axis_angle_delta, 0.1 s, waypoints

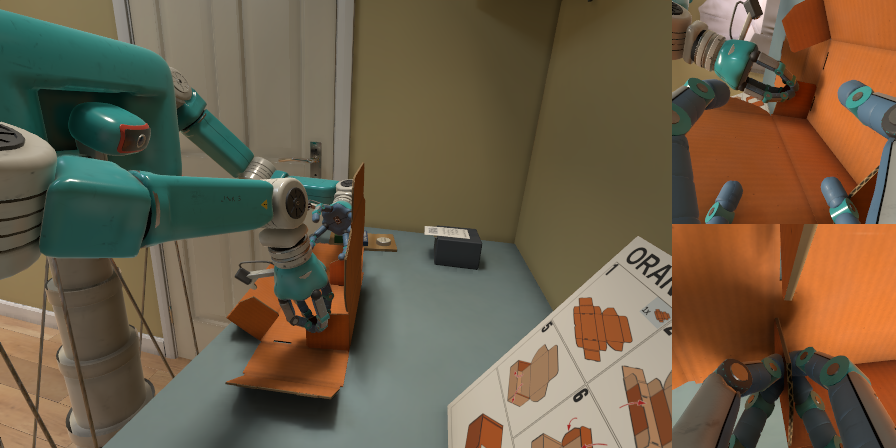R 495 -63 52, 22 18 -96, 64 71 29, 1, tips 0 -6 124, 9 0 123, 0 9 123, -7 0 123. L 475 150 119, -4 -97 -23, -85 15 -50, 92, tips 0 53 123, 53 0 124, 0 -53 123, -48 0 124. Base. Camera 605 -529 373, -16 94 -30, 98 18 2

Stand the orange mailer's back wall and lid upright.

right position: 0.0 -0.1 0.1; rotation: -0.10 0.99 -0.12 0.9; gripper: 0.0; thumb: 0.0 -0.1 0.0; index: 0.1 0.0 0.0; middle: 0.0 0.1 0.0; ring: -0.1 0.0 0.0
left position: 0.1 0.0 -0.3; rotation: 0.04 0.99 0.16 0.4; gripper: 9.2; thumb: 0.0 0.0 0.0; index: 0.0 0.0 0.0; middle: 0.0 0.0 0.0; ring: -1.0 0.0 -0.1
base: 0.0 0.0 0.0
